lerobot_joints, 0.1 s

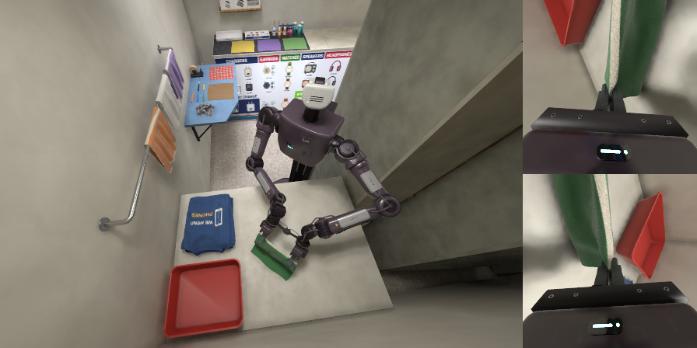R joints 37 0 -67 79 37 -73 -58, 603 80 128, 74 -2 -68, 68 -2 74, 5. L joints 67 64 -90 106 -25 -38 15, 607 265 129, 74 -2 -68, -68 2 -74, 6. Torso joints 769. Base. Camera 778 226 1212, -42 -31 -85, -57 82 -2
{"right_j1.pos": 36.8, "right_j2.pos": 0.1, "right_j3.pos": -66.8, "right_j4.pos": 79.4, "right_j5.pos": 37.2, "right_j6.pos": -72.7, "right_j7.pos": -58.1, "right_grip.pos": 5, "left_j1.pos": 66.5, "left_j2.pos": 64.0, "left_j3.pos": -89.8, "left_j4.pos": 105.6, "left_j5.pos": -24.5, "left_j6.pos": -38.1, "left_j7.pos": 14.8, "left_grip.pos": 5, "t1.pos": 769.4, "forward.pos": 0.0, "left.pos": 0.0, "turn_left.pos": 0.0}

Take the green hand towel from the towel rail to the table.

{"right_j1.pos": 34.8, "right_j2.pos": 1.5, "right_j3.pos": -69.7, "right_j4.pos": 81.0, "right_j5.pos": 38.9, "right_j6.pos": -72.6, "right_j7.pos": -57.3, "right_grip.pos": 0, "left_j1.pos": 65.4, "left_j2.pos": 65.3, "left_j3.pos": -93.5, "left_j4.pos": 107.3, "left_j5.pos": -20.1, "left_j6.pos": -38.7, "left_j7.pos": 13.7, "left_grip.pos": 0, "t1.pos": 769.9, "forward.pos": 0.0, "left.pos": 0.0, "turn_left.pos": 0.0}
